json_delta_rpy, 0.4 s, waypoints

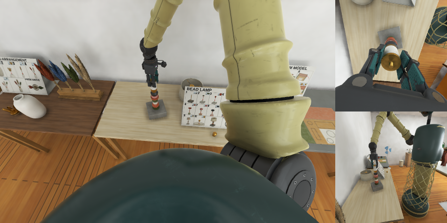R 718 -281 321, -1 0 -100, -71 70 0, 40. Base. Head -30 55. Camera 114 -36 918, 50 -29 -82, -50 -87 0

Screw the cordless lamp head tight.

{"arm": {"position": {"x": -0.7, "y": 0.0, "z": 0.7}, "rotation": {"roll": 0.1, "pitch": 0.0, "yaw": 22.4}, "grip": 0.47}, "head": {"pan": 0.1, "tilt": -0.1}}
